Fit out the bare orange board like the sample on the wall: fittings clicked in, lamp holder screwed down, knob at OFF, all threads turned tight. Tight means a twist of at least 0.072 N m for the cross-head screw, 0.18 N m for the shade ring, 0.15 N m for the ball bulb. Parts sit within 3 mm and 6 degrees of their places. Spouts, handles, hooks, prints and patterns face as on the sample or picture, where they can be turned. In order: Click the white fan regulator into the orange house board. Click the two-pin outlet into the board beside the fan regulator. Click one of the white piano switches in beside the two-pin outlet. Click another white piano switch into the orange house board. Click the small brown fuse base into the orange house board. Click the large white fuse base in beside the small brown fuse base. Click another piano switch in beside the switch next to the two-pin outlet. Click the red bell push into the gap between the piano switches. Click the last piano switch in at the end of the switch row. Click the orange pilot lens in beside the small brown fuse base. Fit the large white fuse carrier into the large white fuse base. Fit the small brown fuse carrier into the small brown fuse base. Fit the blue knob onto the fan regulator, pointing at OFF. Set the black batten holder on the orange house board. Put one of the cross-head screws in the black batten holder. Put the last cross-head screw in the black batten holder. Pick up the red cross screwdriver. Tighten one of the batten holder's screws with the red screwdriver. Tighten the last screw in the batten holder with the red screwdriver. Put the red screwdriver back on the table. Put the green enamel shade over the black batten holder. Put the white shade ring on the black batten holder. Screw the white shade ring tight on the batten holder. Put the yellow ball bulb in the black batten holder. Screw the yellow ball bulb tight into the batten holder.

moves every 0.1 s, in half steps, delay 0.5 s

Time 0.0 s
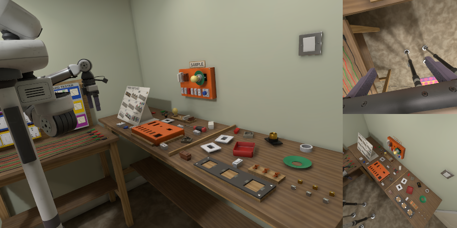C515 R384548528500600501560501420110e303517500

hold
R500492515
R501478538501498498460
R504476573501494498460
R504486608503488497470e530492537
R504500632503478497500e535494541
R503510640503470497500e539496545
R503518640505464498500e543500547
R504524639505456498500e549500549
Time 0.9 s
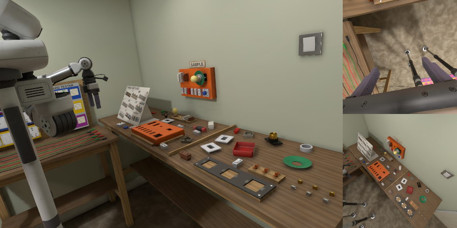C515 R384545534501600501561500421089e304517502

R502532638505448498500
R502538638507442499500
R504548634507434499500
R503554632507428499500
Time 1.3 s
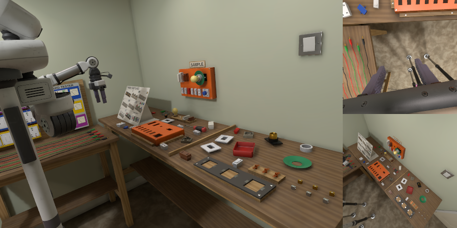C515 R385546561503600502574500432066e311516510

R502562627508424501500
R500570622508420501500
R501582616508420501500
R500592607506420502500
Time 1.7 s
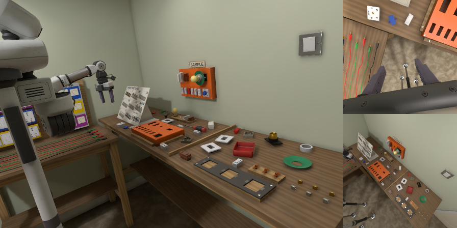C515 R385552590502600506594500465066e323516521

R501602590506426502500
R502608572506434502500
R499594548506450502500
R501568524504470502500
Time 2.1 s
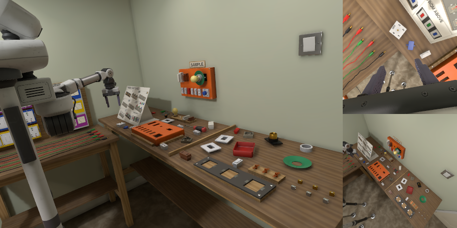C515 R385566616498599510598500520066e339521532

R498540510504486502500
R501520503
R502508501
R500502500500500500500
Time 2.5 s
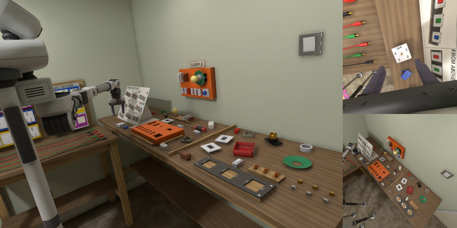C515 R385587633492599509576500565066e361532541

hold
R500500500
hold
R500514500
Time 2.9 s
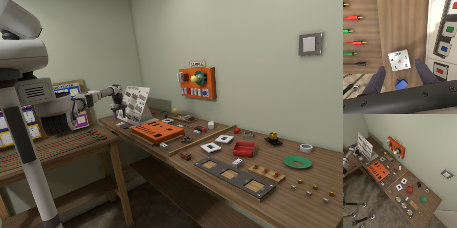C515 R385594635490599510569500572066e367538542

R498536499
R496548500
R497546501
R500530500
hold
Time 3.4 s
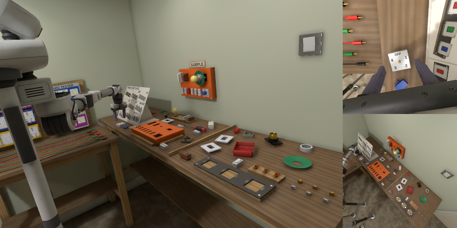C515 R385595635490599510569500572066e367538542

R500502500
R500500500500500500473
hold
hold
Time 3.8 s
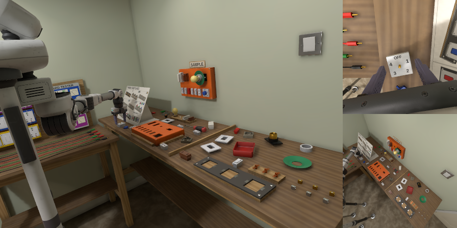C515 R385603635490599510569500572066e367542542

hold
hold
hold
hold
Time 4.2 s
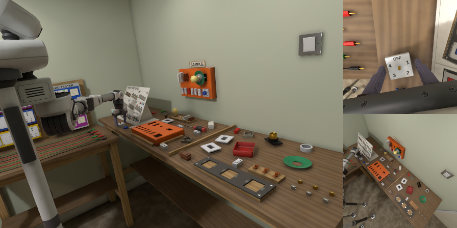C515 R385604635490599510569500572066e367543542

hold
R500472500
R504440495
R519414471500502500500
R536410441500504500500
R557430413498508499500
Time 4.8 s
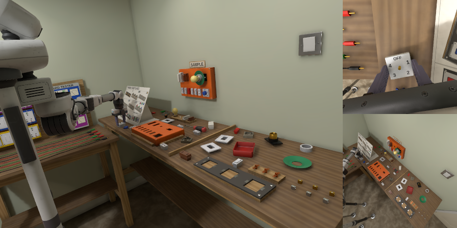C515 R385604635490599510569500572051e367543542

R571458395498514499500
R581480387498520499500
R582490385498526499500
R584496386498532499500
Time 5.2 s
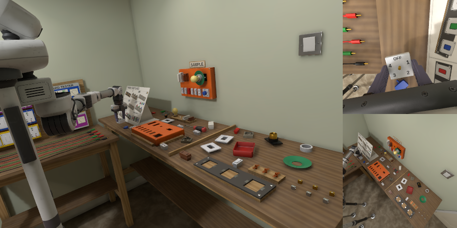C515 R387594633490599510570500572051e363537542

R584500386498538499500
R585502386498544499500
R587502387498550499500e506504502
R589504388498558499500
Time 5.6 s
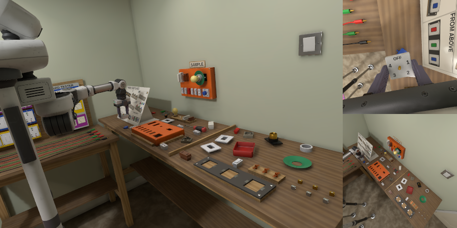C515 R400584613491599512576500565051e348528537

R589506388498564499500
R586506389498570499500
R586508389498574499500
R586510389498580499500
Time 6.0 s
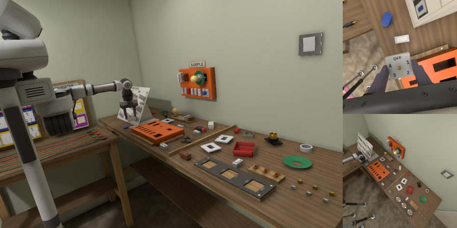C515 R418583589494599514591500542051e344526535

R586512389498586499500
R583514392498588499500
R575516401499584497500
R554518430499564497500
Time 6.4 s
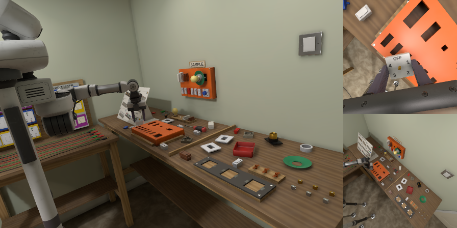C515 R436584566500599515600500498051e348527537

R531520459500538500500
R512514483500518500500
R504508495
R499504502
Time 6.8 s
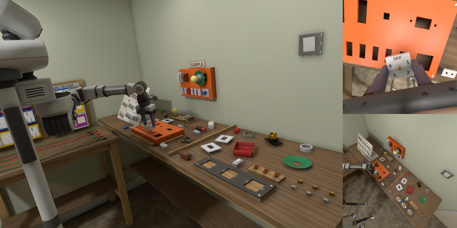C515 R454587543508599511580501440051e360529540

hold
hold
hold
R499506502
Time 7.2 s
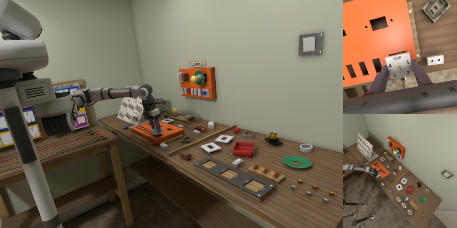C515 R463591532511599508556500417051e367532542

R501514503502498501500
R501518503
R500516500
hold
hold
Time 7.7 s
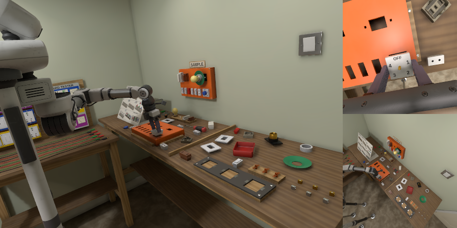C515 R463591532512599508556500417051e367532542

R500500500
hold
R500502500
R500508500
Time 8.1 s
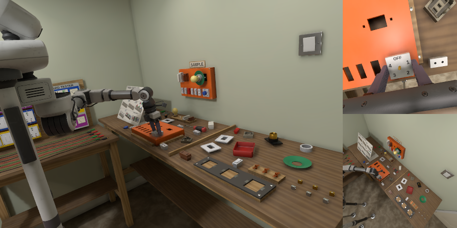C515 R463594533511599509557501418051e367533542

R501518498
R501528498e499520502
R500532500e499524502
R500536500
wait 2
